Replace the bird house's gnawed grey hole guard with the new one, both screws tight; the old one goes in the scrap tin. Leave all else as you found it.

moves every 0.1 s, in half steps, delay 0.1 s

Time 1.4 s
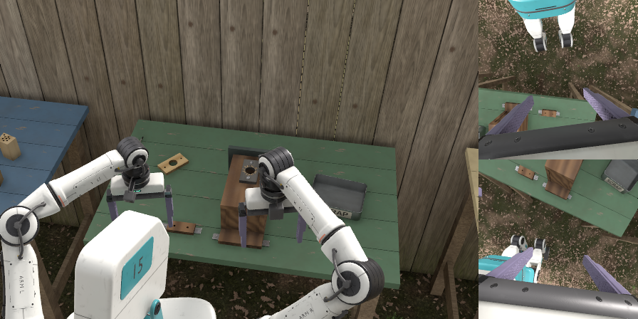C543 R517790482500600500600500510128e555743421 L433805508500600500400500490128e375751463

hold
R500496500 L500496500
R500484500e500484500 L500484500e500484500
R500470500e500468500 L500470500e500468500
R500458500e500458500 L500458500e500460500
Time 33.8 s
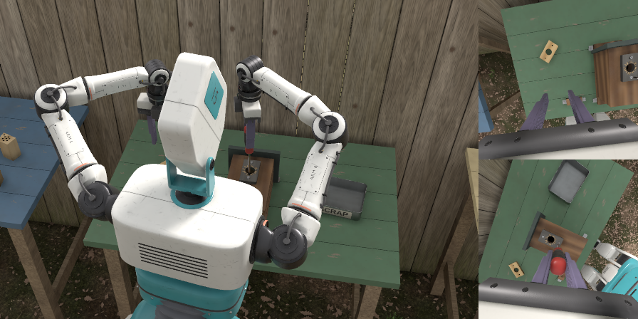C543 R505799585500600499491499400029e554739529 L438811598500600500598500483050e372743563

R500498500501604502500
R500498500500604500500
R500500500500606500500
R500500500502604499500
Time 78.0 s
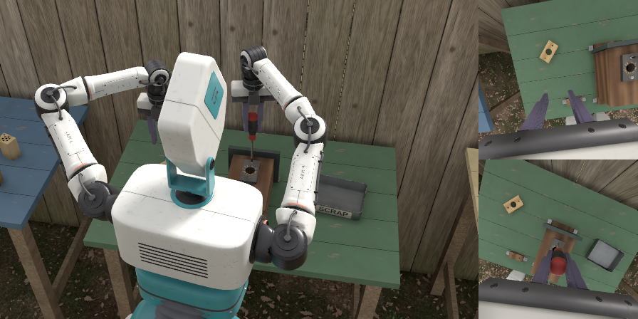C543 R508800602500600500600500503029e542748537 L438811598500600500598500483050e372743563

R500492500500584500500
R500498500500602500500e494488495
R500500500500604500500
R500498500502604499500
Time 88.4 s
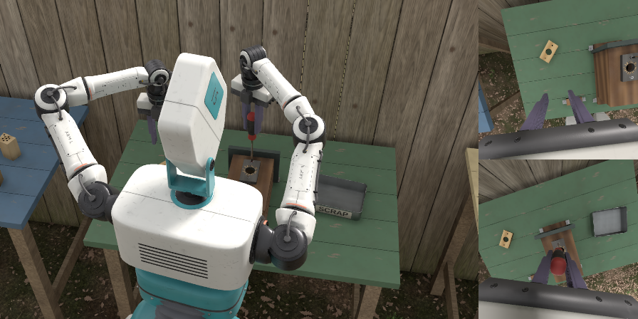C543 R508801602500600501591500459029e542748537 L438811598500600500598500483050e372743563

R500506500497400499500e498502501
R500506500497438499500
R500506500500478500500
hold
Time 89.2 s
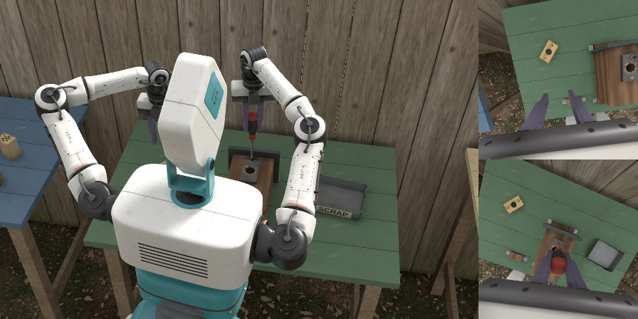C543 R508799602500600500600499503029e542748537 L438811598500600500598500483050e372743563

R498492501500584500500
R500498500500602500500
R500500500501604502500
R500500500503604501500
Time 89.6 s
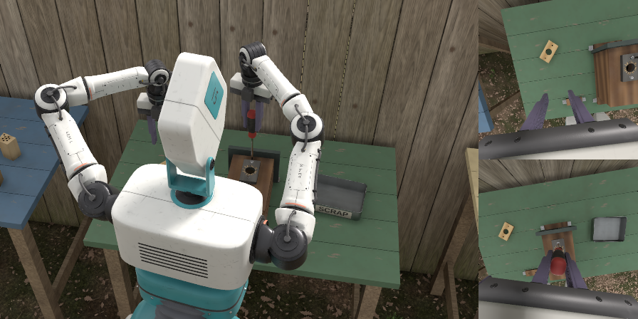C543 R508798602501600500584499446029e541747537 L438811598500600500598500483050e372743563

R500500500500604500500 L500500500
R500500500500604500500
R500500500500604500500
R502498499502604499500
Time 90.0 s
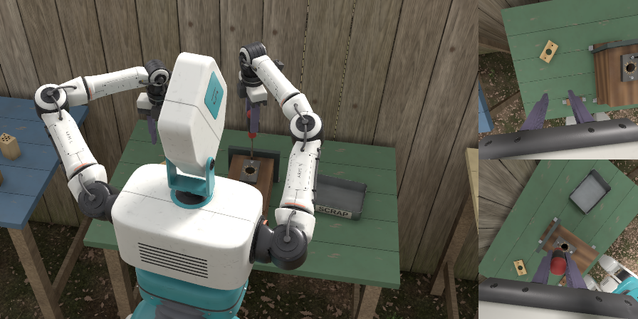C543 R508798602501600500510500400029e540746537 L438811598500600500598500483050e372743563

R500498500503604501500e499484496
R498500501501604502500
R500500500500604500500
R500500500500604500500
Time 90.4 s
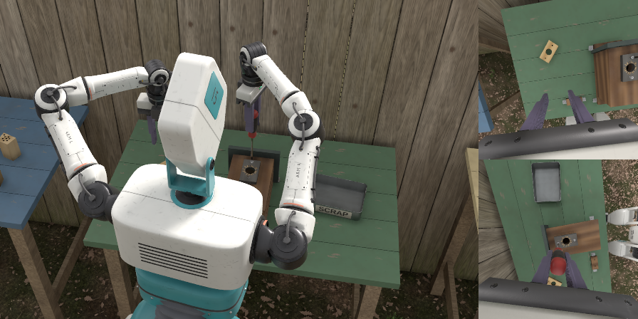C543 R508798602500600500444500417029e540744536 L438811598500600500598500483050e372743563

R500500500502604499500
R499500498502604499500
R500498500502604499500
R500498500501606502500
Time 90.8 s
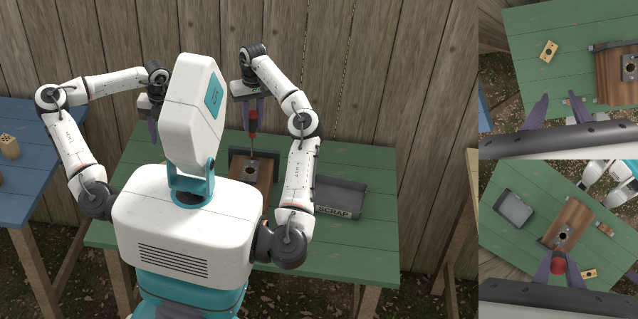C543 R508798602501600500400501493029e539742535 L438811598500600500598500483050e372743563

R500500500501606502500
R500500500500604500500
R498500501500604500500
R500500500500604500500
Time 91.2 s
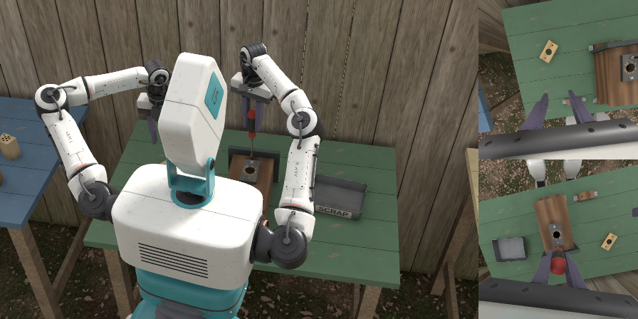C543 R508798602500600500419500559029e539741535 L438811598500600500598500483050e372743563

R500498500500604500500e494486494
R502498499502604499500
R500502500502598499500
R500512500500560500500
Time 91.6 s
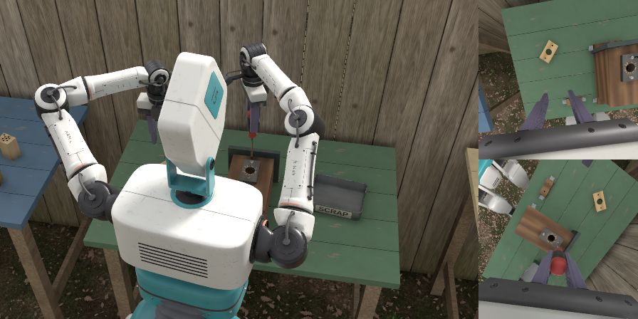C543 R508798602500600501485500599029e538738534 L438811598500600500598500483050e372743563

R500520500498512501500
R500516500500456500500
R500506500500412500500
R500506500498394501500
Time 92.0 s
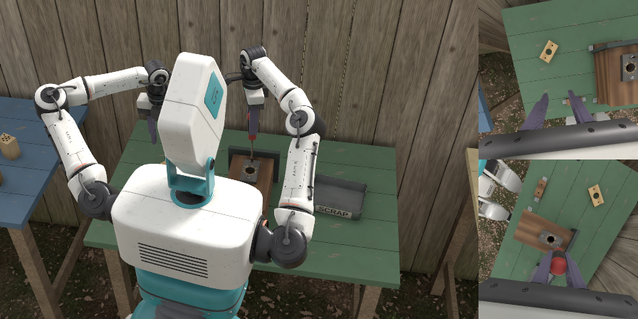C543 R508801602500600500469500595029e539739534 L438811598500600500598500483050e372743563

R500506500498390501500
R500506500500388500500
R500506500500388500500
R500506500498388501500
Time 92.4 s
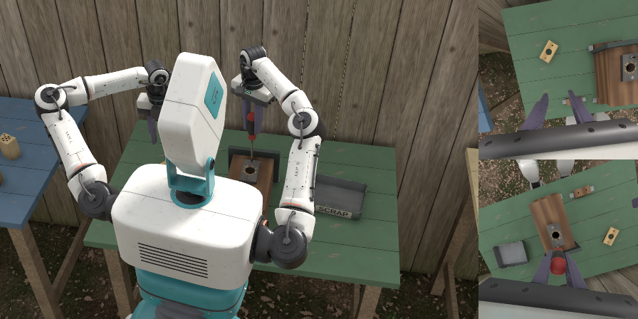C543 R508801602500600500409500541029e540742535 L438811598500600500598500483050e372743563

R500506500498388501500
R500506500498390501500
R500506500498390501500
R500506500498388501500
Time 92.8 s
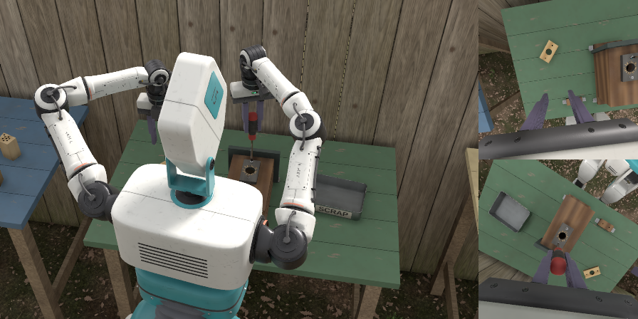C543 R508801602501600500408500460029e541744536 L438811598500600500598500483050e372743563

R500506500498388501500e502504499
R500506500498388501500
R500506500499388498500
R500506500499388498500
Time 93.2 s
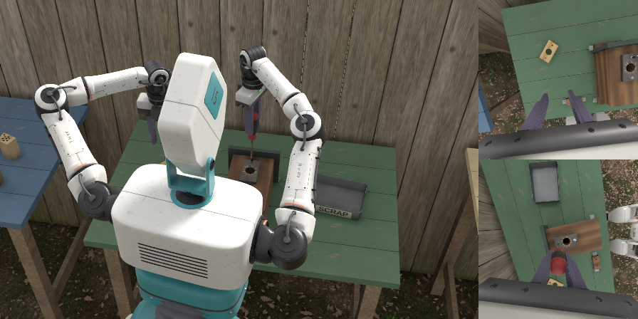C543 R508801602501600500469501405029e541745536 L438811598500600500598500483050e372743563

R502506499498396501500
R502506499498436501500
R500506500498476501500
hold
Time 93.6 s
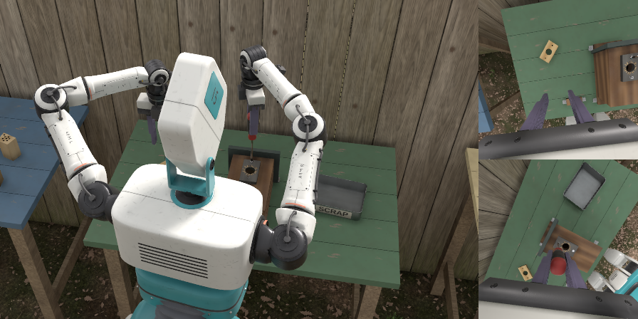C543 R508801602500600501517500401029e542746536 L438811598500600500598500483050e372743563

hold
R500492500
R500476500 L503500501500500500474
R499466498 L513502502
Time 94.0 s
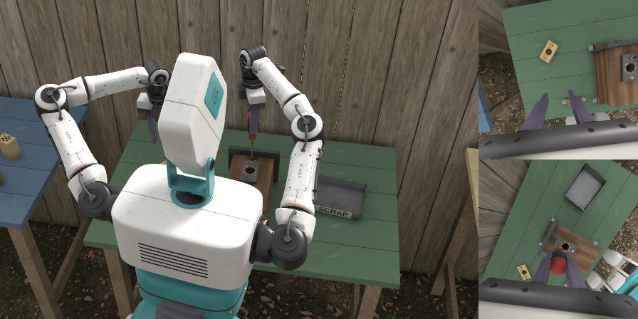C543 R508798602500600500518500402029e540745536 L438811598500600500598500483050e372743563

R503468495 L530504501
R519468486 L556508503
R536466474 L577512505
R556472457 L592514504
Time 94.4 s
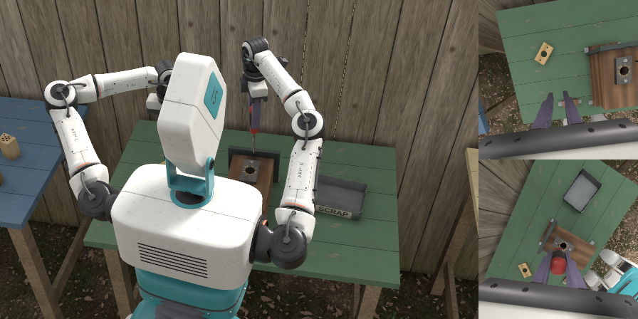C543 R512791599501600500518500402029e544742534 L450813599499600500598501483024e382742568

R570484442 L596512505e586492525
R576490436 L596512505e588494520
R578492435 L596514505
R578490435 L594514506
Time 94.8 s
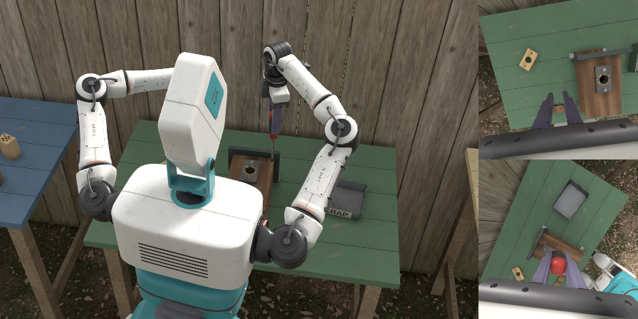C543 R528788586500600501518501402029e565740523 L471815600499600500598501483024e402742573

R578492435e570496438 L594514506
R578492435 L596514505
R577490438 L594514506
R577490438e553500431 L590520507
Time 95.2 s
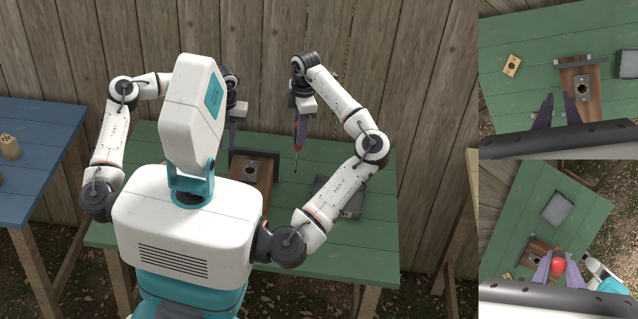C543 R545786572500600501518501402029e580740509 L492819601499600500598501483024e423746573

R577492438e547494424 L582528506
R575492438e542504428 L564540505
R570492442e536514440 L544548505
R552494458e525512454 L523540505
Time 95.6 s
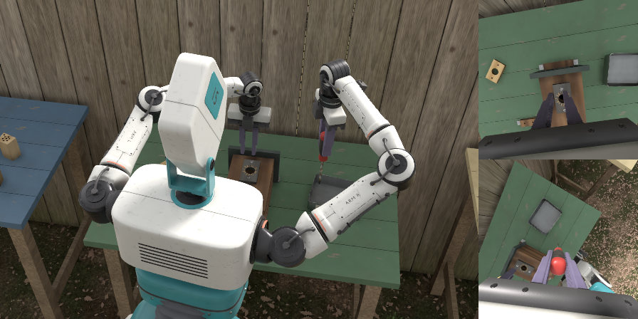C543 R562785558500600500518500402029e590741493 L507827602499600500598501483024e439753571

R531496473e511498469 L509524503
R515498487 L503510501
hold
hold
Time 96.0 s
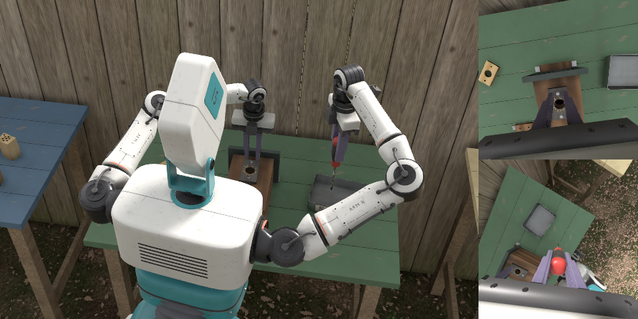C543 R566784555500600500518500402029e592741488 L508830602500600500598500483024e441755571

hold
hold
L498506501
L498514501
L498522501
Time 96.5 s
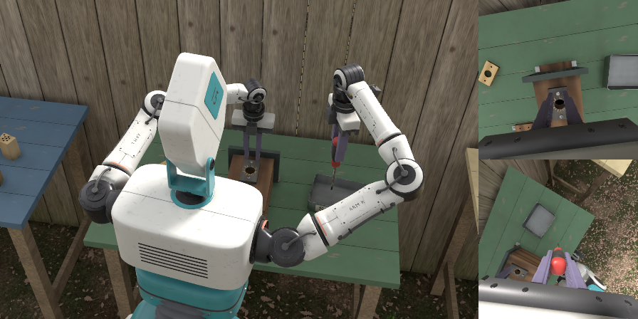C543 R566784555500600500518500402029e592741488 L508831603500600500598500483024e440756572

L498524501
L500518500
L499512498
hold
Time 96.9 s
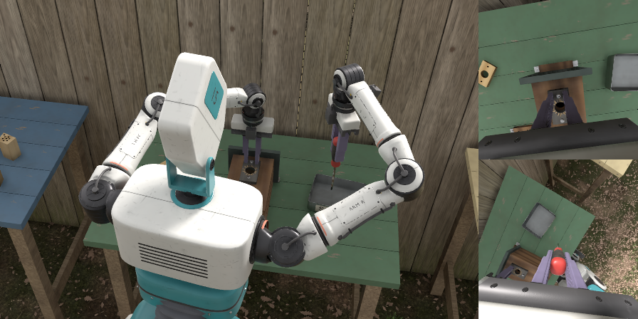C543 R566784555500600500518500402029e592741489 L508835603500600500599500483024e440757572

hold
hold
L500500500499500498476
hold
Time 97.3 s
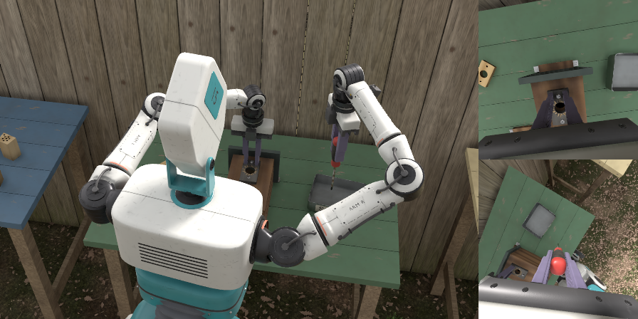C543 R566784555500600500518500402029e592741489 L508836602500600500598500483024e440757572

hold
hold
hold
hold
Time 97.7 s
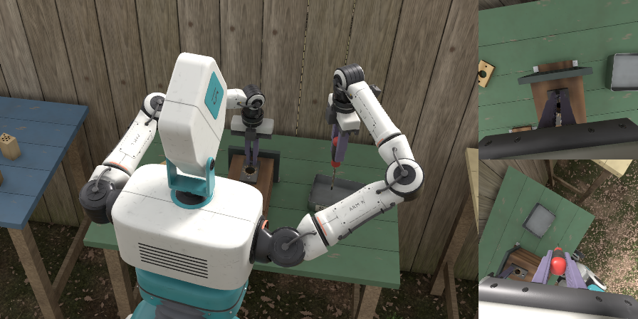C543 R566784555500600500518500402029e592741489 L508836602500600500598500483010e439757572

L500498500
L500492500
L500492500
L500496500
hold
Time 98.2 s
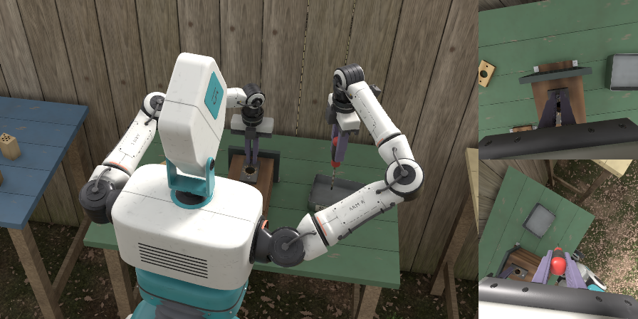C543 R566784555500600500518500402029e592741489 L508835602500600500599500483010e439757572

hold
L500482500
L498466501
L495466497
L487478492
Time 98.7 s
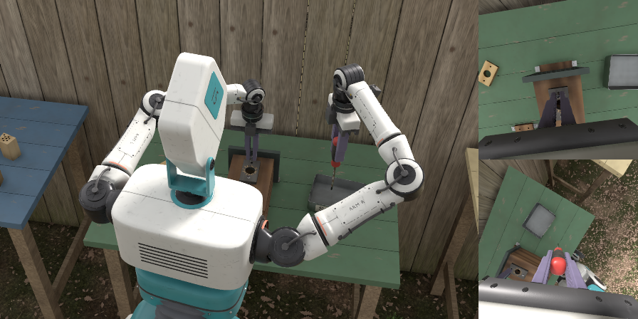C543 R566784555500600500518500402029e592741489 L508830602501600500598500483010e439755572

L466482479
L443482466
L424490453
L413498446e407464504
